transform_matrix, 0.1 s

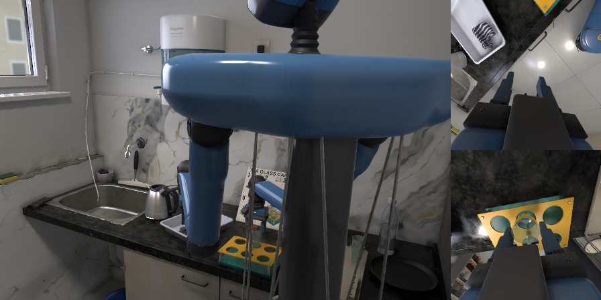R 552 -32 114, 0 0 -100, -57 -82 0, 56. L 504 269 226, 29 4 -95, -96 4 -29, 50. Base. Camera -789 300 810, 96 -14 -23, -14 -99 2
right matrix: 0.822 -0.570 -0.004 0.552 -0.570 -0.822 -0.002 -0.032 -0.002 0.004 -1.000 0.114; gripper: 0.056
left matrix: -0.026 -0.955 0.295 0.504 -0.999 0.039 0.038 0.269 -0.048 -0.293 -0.955 0.226; gripper: 0.050
base: 0.000 0.000 0.000

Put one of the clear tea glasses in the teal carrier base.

right matrix: 0.821 -0.571 -0.004 0.552 -0.571 -0.821 -0.001 -0.032 -0.003 0.002 -1.000 0.097; gripper: 0.050
left matrix: -0.026 -0.955 0.295 0.503 -0.999 0.039 0.038 0.269 -0.048 -0.294 -0.955 0.226
